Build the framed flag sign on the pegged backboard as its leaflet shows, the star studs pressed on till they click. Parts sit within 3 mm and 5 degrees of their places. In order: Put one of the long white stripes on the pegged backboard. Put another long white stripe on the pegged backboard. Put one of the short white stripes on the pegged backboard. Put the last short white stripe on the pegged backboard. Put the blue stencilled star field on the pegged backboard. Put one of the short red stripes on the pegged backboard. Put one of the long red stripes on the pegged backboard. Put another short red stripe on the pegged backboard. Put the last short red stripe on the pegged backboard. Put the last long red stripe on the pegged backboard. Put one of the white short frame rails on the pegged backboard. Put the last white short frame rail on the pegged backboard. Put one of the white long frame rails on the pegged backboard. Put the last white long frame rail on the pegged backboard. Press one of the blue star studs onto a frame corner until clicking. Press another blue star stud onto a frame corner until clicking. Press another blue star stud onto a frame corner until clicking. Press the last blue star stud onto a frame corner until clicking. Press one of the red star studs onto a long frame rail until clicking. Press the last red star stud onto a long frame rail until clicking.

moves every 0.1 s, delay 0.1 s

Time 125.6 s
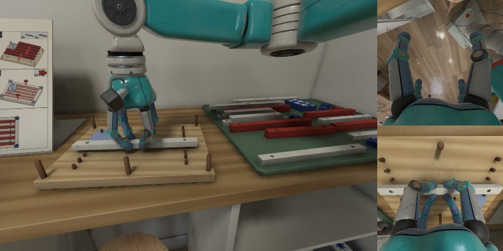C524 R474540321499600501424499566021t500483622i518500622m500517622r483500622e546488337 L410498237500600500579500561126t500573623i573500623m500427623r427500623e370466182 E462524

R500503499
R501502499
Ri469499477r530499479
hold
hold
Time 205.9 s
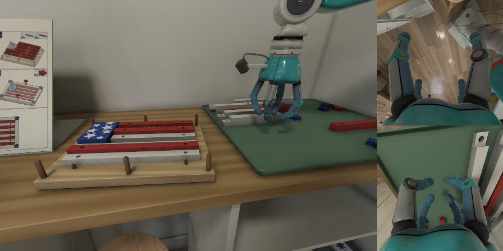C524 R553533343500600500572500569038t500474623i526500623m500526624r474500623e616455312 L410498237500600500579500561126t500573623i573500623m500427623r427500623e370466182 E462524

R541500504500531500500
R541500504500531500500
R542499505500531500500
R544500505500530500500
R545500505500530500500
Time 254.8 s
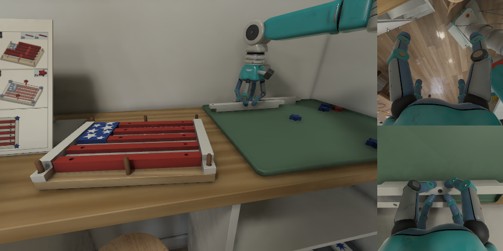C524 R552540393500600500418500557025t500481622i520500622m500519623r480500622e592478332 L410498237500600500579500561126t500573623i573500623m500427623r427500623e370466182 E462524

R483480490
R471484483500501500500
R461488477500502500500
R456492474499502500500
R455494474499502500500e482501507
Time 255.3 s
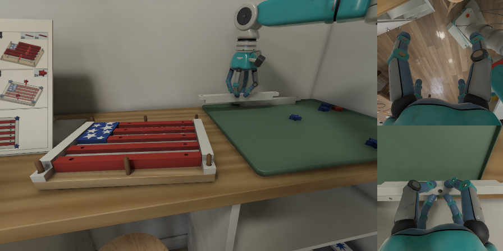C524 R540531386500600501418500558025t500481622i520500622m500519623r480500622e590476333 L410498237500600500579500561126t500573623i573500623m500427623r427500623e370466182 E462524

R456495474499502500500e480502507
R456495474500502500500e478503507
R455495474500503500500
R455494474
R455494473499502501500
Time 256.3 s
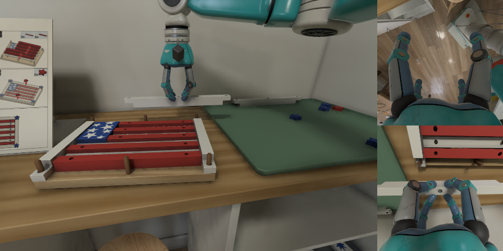C524 R491527358501600499424501565025t500481622i520500622m500519623r480500622e560480339 L410498237500600500579500561126t500573623i573500623m500427623r427500623e370466182 E462524

R465499479e470500497
R472501483
R483502489
R493504494500500500500
R498502498
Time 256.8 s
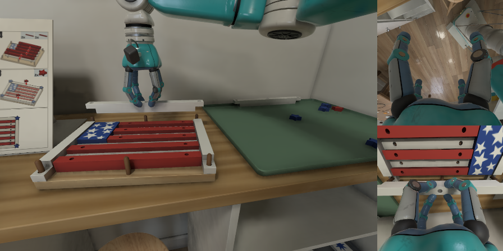C524 R473528348500600499425501566025t500481622i520500622m500519623r480500622e544481338 L410498237500600500579500561126t500573623i573500623m500427623r427500623e370466182 E462524

R500500499
hold
hold
R500499500
R500499500499501500500
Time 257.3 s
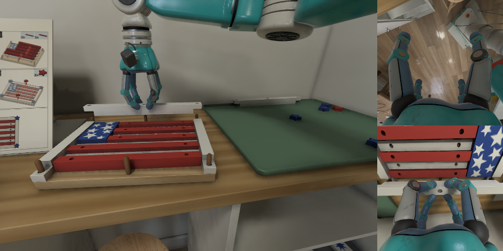C524 R473529348500600499425501566025t500481622i520500622m500519623r480500622e544481338 L410498237500600500579500561126t500573623i573500623m500427623r427500623e370466182 E462524

R500501500
R500502499
R500504499
R500504500
R501504500
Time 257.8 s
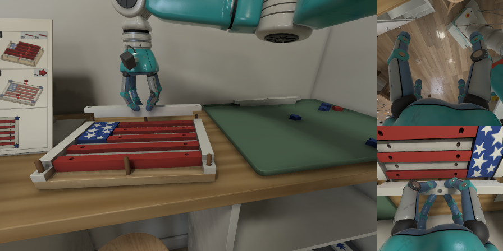C524 R472531348500600498426501567025t500481622i520500622m500519623r480500622e543483337 L410498237500600500579500561126t500573623i573500623m500427623r427500623e370466182 E462524

R501503500
R501503500
R500504500
R500504500
R501504500
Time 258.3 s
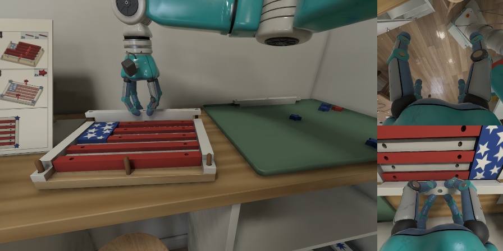C524 R472533348500600498426501567025t500481622i520500622m500519623r480500622e543484337 L410498237500600500579500561126t500573623i573500623m500427623r427500623e370466182 E462524

R501504500
R501504500
R500504500
R501504500
R501503500
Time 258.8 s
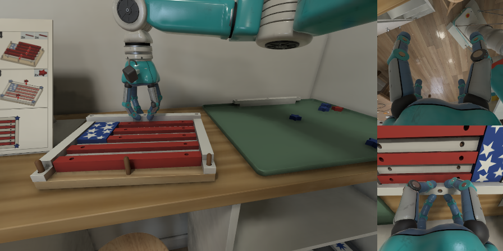C524 R472536348500600498426501567025t500481622i520500622m500519623r480500622e544485337 L410498237500600500579500561126t500573623i573500623m500427623r427500623e370466182 E462524

hold
hold
R500499500
hold
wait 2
Rt500510495i486499493m500485492r515499492
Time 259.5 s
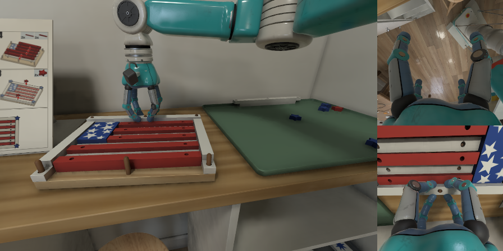C524 R472537348500600498426501567025t500481622i520500622m500519623r480500622e544486337 L410498237500600500579500561126t500573623i573500623m500427623r427500623e370466182 E462524

Rt500502499i497500499m500497499r503500499
Rt500499500i501500500m500501500r499500500
Rt500498500i502500500m500502500r498500500
Rt500497500i503500500m500503500r497500500
Rt500497500i503500500m500503500r497500500
R501499499t500497500i503500500m500503500r497500500
Rt500497500r499500500
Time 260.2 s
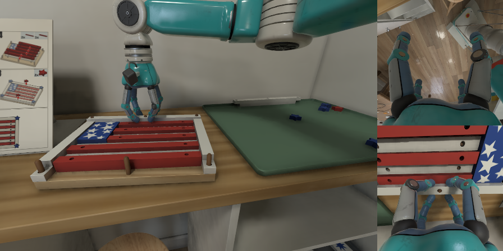C524 R472537348500600498426501567033t500477622i524500622m500523623r476500623e544486337 L410498237500600500579500561126t500573623i573500623m500427623r427500623e370466182 E462524

R501496499m500501500
R501489500
R506483502501500500500i499500500m500501500
R518483508t500499500i500500501r499500500
R530487514501499500500t500498500i502500500m500503500r498500500
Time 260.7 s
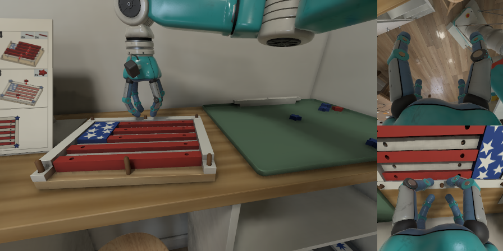C524 R474532349501600499426501567037t500475622i525500622m500525623r475500623e545484337 L410498237500600500579500561126t500573623i573500623m500427623r427500623e370466182 E462524

R540492519502499500500i502500500r497500500
R545495522502499500500t500498500i502500500
R547496523502499500500
R547497522503499500500
R547498523503498501500
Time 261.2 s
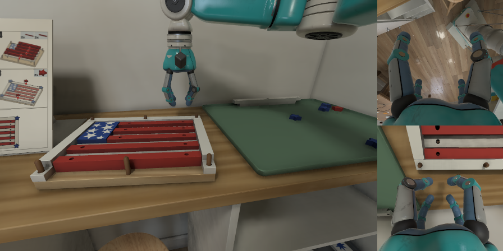C524 R497529361500600503425499566042t500472622i527500623m500528623r472500623e564481339 L410498237500600500579500561126t500573623i573500623m500427623r427500623e370466182 E462524

R547498523503498501500
R547498523503499500500e537487492
R547498523504499500500e534486491
R547498523504498500500
R547498522503498500500
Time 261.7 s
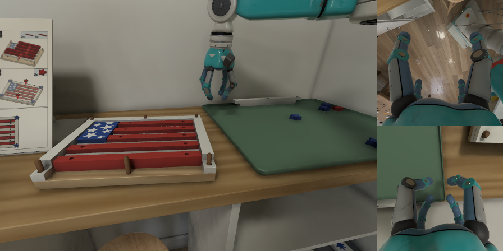C524 R522529374499600509423494563042t500472622i527500623m500528623r472500623e585475335 L410498237500600500579500561126t500573623i573500623m500427623r427500623e370466182 E462524

R547498523503498500500
R547498523504498500500
R547498523504499500500
R547498522504499500500
R547498523503498501500
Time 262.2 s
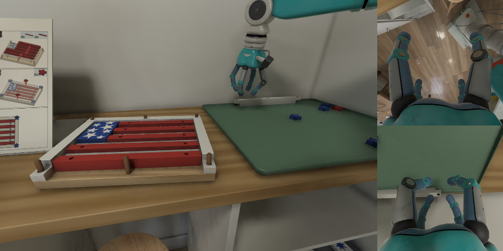C524 R550529387498599516420489560042t500472622i527500623m500528623r472500623e601470327 L410498237500600500579500561126t500573623i573500623m500427623r427500623e370466182 E462524

R547498523503498500500
R547498523503499500500
R547498522503499500500
R546498522503499500500
R542498520503499500500
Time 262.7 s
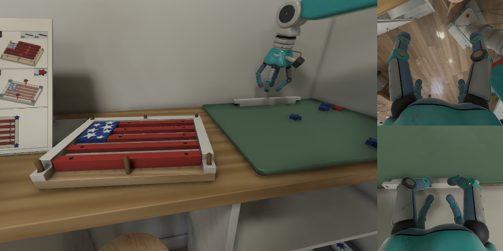C524 R573528399497598520419486557042t500472622i527500623m500528623r472500623e606468323 L410498237500600500579500561126t500573623i573500623m500427623r427500623e370466182 E462524

R535499517
R527499513
R518499508501500500500
R510498504
hold
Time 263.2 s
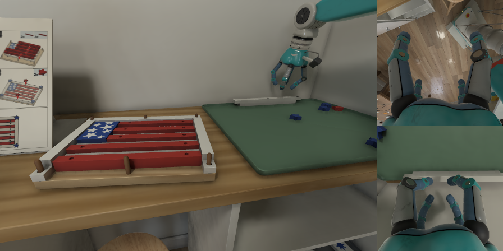C524 R589528407496597522419484556042t500472622i527500623m500528623r472500623e606470324 L410498237500600500579500561126t500573623i573500623m500427623r427500623e370466182 E462524

R501499500
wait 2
R505501501
R511504504
R516508507
R519511509
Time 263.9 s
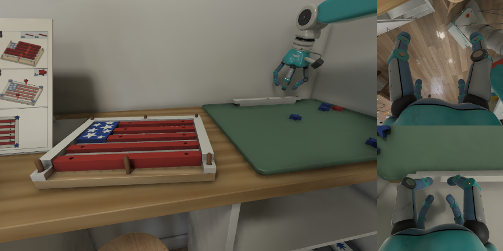C524 R592530408496597522419484556042t500472622i527500623m500528623r472500623e604472325 L410498237500600500579500561126t500573623i573500623m500427623r427500623e370466182 E462524

R519515508
R516517506500500499500
R510517503
R504515501
R501511500
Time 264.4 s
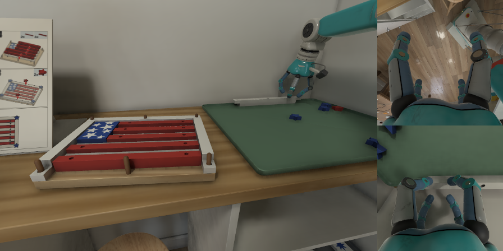C524 R600539412497597522418485556042t500472622i527500623m500528623r472500623e600479328 L410498237500600500579500561126t500573623i573500623m500427623r427500623e370466182 E462524

R500506500
hold
hold
R501499499t500503500i497500500m500496500r503500500
Rt500509500i496500500r509500500
Ri496500500m500495500
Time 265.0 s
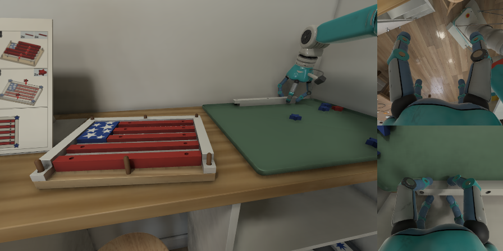C524 R600542412497597522418485556041t500473622i527500623m500527623r472500623e599480328 L410498237500600500579500561126t500573623i573500623m500427623r427500623e370466182 E462524

Rt500504500i496500500m500495500r504500500
Rt500498500i496500500m500495500r499500500
Ri496500500m500501500
Rt500507497i492500497m500491496r510500496
Rt500520491i474500486m500473485r529500485
Rt500530481i462500470m500460470r541500470
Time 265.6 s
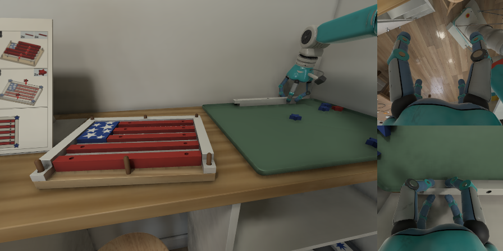C524 R600542412497597522418485556032t500478623i522500623m500523623r477500623e599480328 L410498237500600500579500561126t500573623i573500623m500427623r427500623e370466182 E462524

Rt500530479i460500465m500460467r540500467
Rt500528481i461500468m500464472r537500471
Rt500526483i463500472m500465474r536500473
Rt500525484i464500473m500466476r535500475
Rt500524485i465500474m501467477r534500476
Ri466500475r533500477
R500497499m501468479
R500489499t500523486m501469479r532500478
R499479498m501469479e505486498
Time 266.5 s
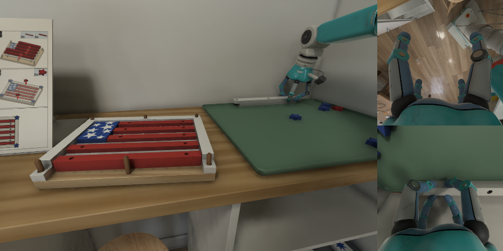C524 R600542412497597522418485556024t500481622i520500623m500519621r481500622e600480328 L410498237500600500579500561126t500573623i573500623m500427623r427500623e370466182 E462524

R491469490e515476493
R482465481499501501500
R474472471m501469479
R467483464498501500500m502469479
R463491460m502469480
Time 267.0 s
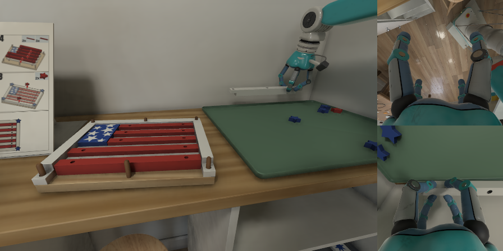C524 R592530404497598522419485557024t500481622i520500623m500519621r481500622e608469322 L410500237500600500579500561126t500573623i573500623m500427623r427500623e370467182 E462524

R462497459498501501500m502469480
R462499459497501501500m502469480
R463500460m502469480
R463500460498501501500m502469480r532500479
R462500460497501501500m502469480
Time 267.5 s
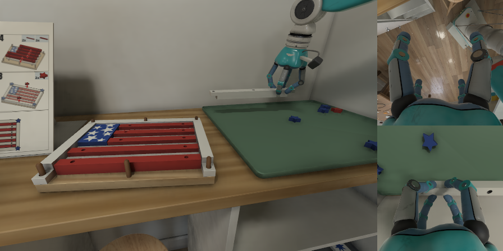C524 R572528382498598519420488559024t500481622i520500623m500519622r481500622e614459315 L410499237500600500579500561126t500573623i573500623m500427623r427500623e370467182 E462524

R463499460497501500500m502469480
R463500460497501500500m503469480
R462500460497501501500m503470480
R462500459497501501500m503470480e492510509
R463500459498502500500m503470480e487513513
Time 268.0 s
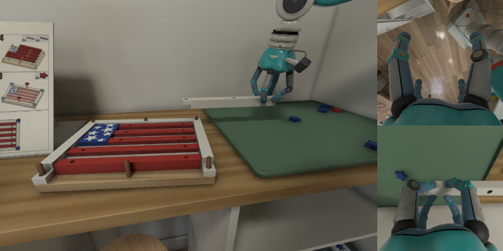C524 R552529360499599514421490561024t500481622i520500623m500519622r481500622e613460316 L410499237500600500579500561126t500573623i573500623m500427623r427500623e370467182 E462524

R463500459498502500500m503470480
R463500460497501500500t501523486m503470481
R463500460497501500500t501523486m503470481
R463500459497501500500t501523486m503470481
R463500459498501500500t501523486i466500474m503470480
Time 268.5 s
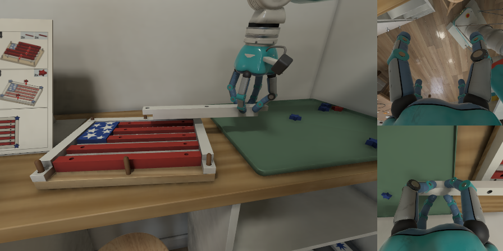C524 R531528338500599511423493563024t500481622i520500623m500519622r481500622e603469326 L410498237500600500579500561126t500573623i573500623m500427623r427500623e370466182 E462524

R463500459498501500500t501523486m504470480
R463500459498501500500t501523486m504470481r531500479
R463500460498501500500t501523486m504470481
R465499461498501501500t501523486m504470481
R470499466t501523486i465500474m504470481
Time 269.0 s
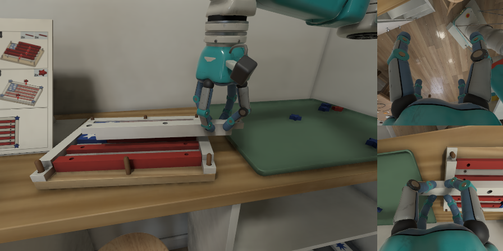C524 R511529317501600507424496565024t500481622i520500622m500519622r481500622e579482336 L410498237500600500579500561126t500573623i573500623m500427623r427500623e370466182 E462524

R476499472499500500500m504470480e460501504
R484500482499500500500i465500473m504470480e473494502
R491501490m504470480e486494501
R497500495t501523486m504470481r531500480e496496501
Rt501523486m504470481
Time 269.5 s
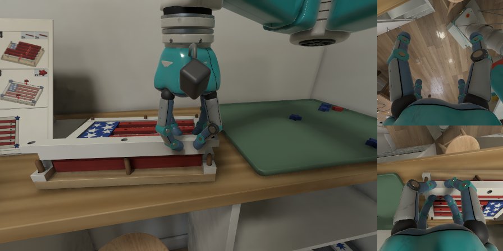C524 R499529304501600506424496565025t500481622i520500622m500519622r481500622e560483339 L410498237500600500579500561126t500573623i573500623m500427623r427500623e370466182 E462524

Rt501523486m504470481
Rt501523486m504470481
Rt501523486m504470481
R502499500500501500500t501523485m504470481
R502500500t501523485i465500472m504470481
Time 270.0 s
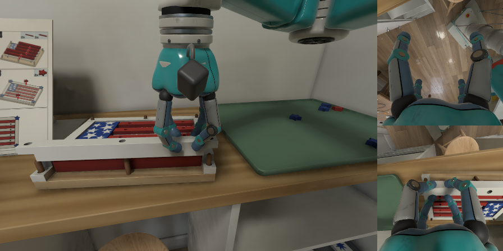C524 R499529304500600506424496565025t500481622i520500622m500519622r481500622e560483339 L410498237500600500579500561126t500573623i573500623m500427623r427500623e370466182 E462524

R502501500t501523485m504470481
R501502500t501523486i464500472m505470481
R501503500t501524485i464500471m505469480
R500503499500500500500t501524485m505469480
R500504498t501524485i465500472m505469480
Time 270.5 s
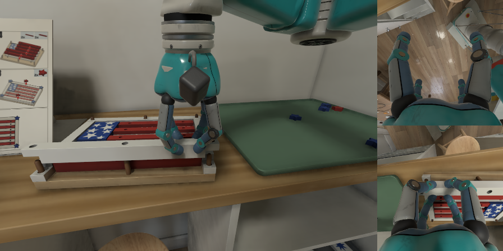C524 R500531304501600506425497566024t500481622i520500622m500519622r481500622e561484339 L410498237500600500579500561126t500573623i573500623m500427623r427500623e370466182 E462524

R501505498t501524485i465500473m505469480
R501504499t501524485m505469481
R501504499t501524485i466500474m505469480
R502504499t501524485m505469480
R502504500t501524485m505469480
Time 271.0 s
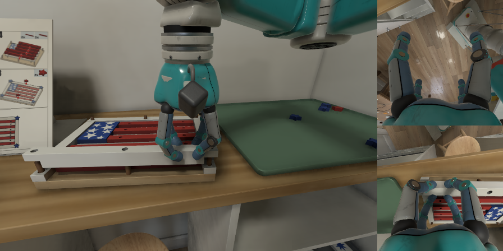C524 R499533304500600506425497566025t500481622i520500622m500519622r481500622e561485338 L410498237500600500579500561126t500573623i573500623m500427623r427500623e370466182 E462524

R501499500500500500500t501523485m505469480
R501498499t501523485m505469480
Rt501523485m505469480
Rt501523485m505469480r530500480
Rt501523485m505469480
Rt501523485m505469480
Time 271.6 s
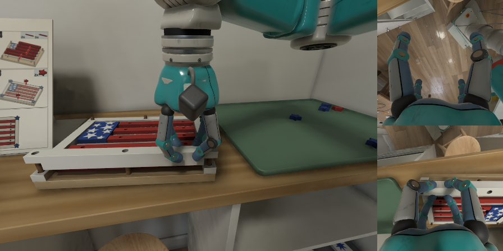C524 R499534304500600506425496566025t500481621i520500622m500519622r481500622e561486338 L410498237500600500579500561126t500573623i573500623m500427623r427500623e370466182 E462524

R502498499t501524485m505469480r531500480
R502497499499499499500t501524485i465500473m505469480
R502496499t501524485m505469480
Rt501524485i464500471m505469480
R502498498500499500500t501524485i465500472m505469480
R502500499t501524485i466500473m505469480
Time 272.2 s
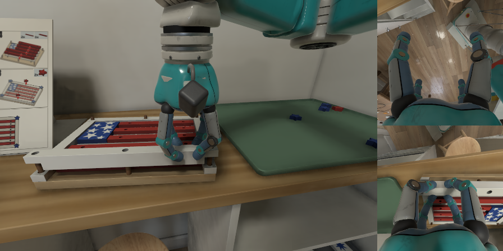C524 R499533304501600505425498566025t500482621i520500622m500519622r481500622e561485338 L410498237500600500579500561126t500573623i573500623m500427623r427500623e370466182 E462524

R502502499t501524485i465500472m506469480
R502503499t501524485i466500473m506469480r530500481
R502504498t501524485m506469480
R502505498t501524485m506469480
R501498499500500500500t501524485m506469480
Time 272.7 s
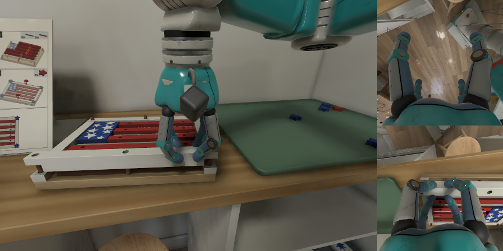C524 R499534304501600505424497565025t500482621i520500622m500519622r481500622e561486338 L410498237500600500579500561126t500573623i573500623m500427623r427500623e370466182 E462524

Rt501524485m506469480
Rt501524485m506469480
Rt501524485m506469480
Rt501524485m506469480
Rt501524485m506469480
R502497498t501523485m506469480
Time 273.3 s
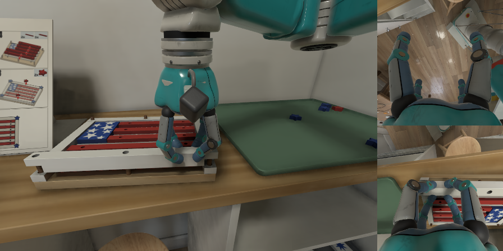C524 R499534304501600505424497565025t500482621i520500622m500519622r481500622e561486338 L410498237500600500579500561126t500573623i573500623m500427623r427500623e370466182 E462524

R503497496500499500500t501523485m506469480
R503496495t501523485m506469480
R502497496500499501500t501524485i464500471m506469480
Rt501524485i466500473m506469480
R501500498t501524485m506468480
R501502498t501524485m506468480
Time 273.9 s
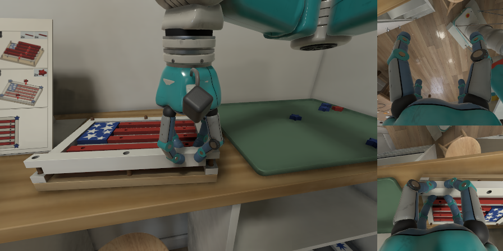C524 R500534303501600506424497565025t500482621i520500622m500520622r481500622e561486338 L410498237500600500579500561126t500573623i573500623m500427623r427500623e370466182 E462524

R501503498t501524485m506469480
R501498499500500500500t501523485m506469480
R501497498t501523485m506469480
Rt501523485m506469479
Rt501523485m506469480
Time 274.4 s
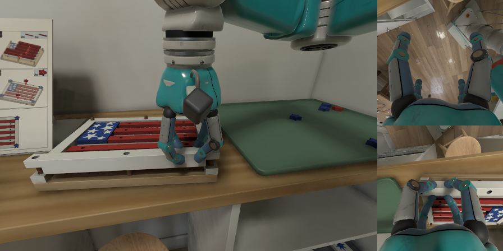C524 R500534303501600506424496565025t500482621i520500622m500520622r481500622e561486338 L410498237500600500579500561126t500573623i573500623m500427623r427500623e370466182 E462524

Rt501523485m506469480
Rt501523485m507469480
R501499497t501523485m507469479
R501498497500499501500t501523485m507468479
Rt501523485m507468479
R502498497499499502500t501524485i464500470m507468479
Rt501523485i465500471m507468479
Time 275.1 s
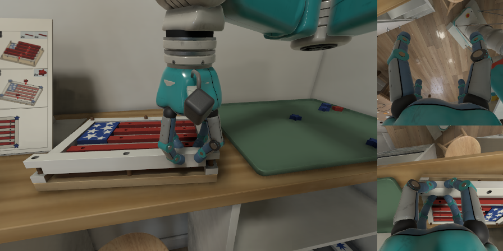C524 R500534303500600506424495564025t500482621i520500622m500520622r481500622e562486338 L410498237500600500579500561126t500573623i573500623m500427623r427500623e370466182 E462524

R501500497t501523485i466500472m507468479
R501502497t501523486m507468480r529501482
R501504497t501523486m507468480
R501498499500500500500t501523486m507468480
R501495498t501523485m507468479
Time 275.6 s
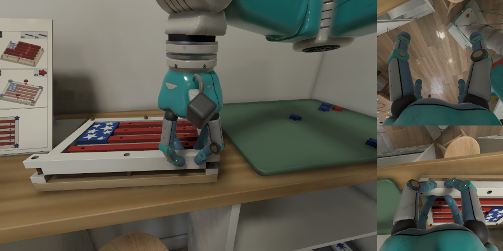C524 R500535303499600506424495564025t500482621i520500622m500520622r481500622e562486338 L410498237500600500579500561126t500573623i573500623m500427623r427500623e370466182 E462524

Rt501523486m507468479r529501482
Rt501523485m507468479
Rt501523486m507468480r529501482
Rt501523486m507468480r529501482
R501498498499499501500t501523486m507468480r529501482
R502498497t501523486m507468480r529501482
R502497496500499501500t501523485m507468479r529501482
